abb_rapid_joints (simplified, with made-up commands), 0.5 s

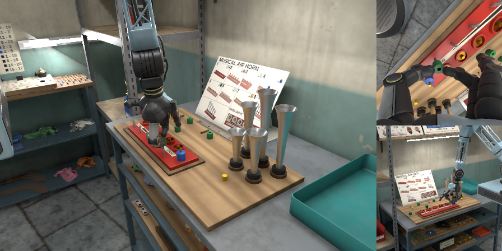R joints -10 44 4 129 -53 -5 21, 567 153 99, 15 15 -98, 70 68 22, 17, tips 0 -22 158, 30 95 177, 0 18 161, -30 95 176. Torso joints 709. Base. Camera 210 -593 523, 48 77 -42, 84 -54 -4
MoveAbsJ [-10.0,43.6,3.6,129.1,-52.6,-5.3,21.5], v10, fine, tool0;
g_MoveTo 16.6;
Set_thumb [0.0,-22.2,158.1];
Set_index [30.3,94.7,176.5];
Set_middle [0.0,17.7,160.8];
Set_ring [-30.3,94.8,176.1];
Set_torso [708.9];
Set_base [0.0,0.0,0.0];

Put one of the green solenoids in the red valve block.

MoveAbsJ [-14.5,47.8,-1.5,127.8,-49.8,-10.1,20.0], v80, fine, tool0;
g_MoveTo 1.6;
Set_thumb [0.0,-17.2,155.7];
Set_index [30.3,94.7,176.6];
Set_middle [0.0,8.5,156.4];
Set_ring [-30.3,94.9,176.0];
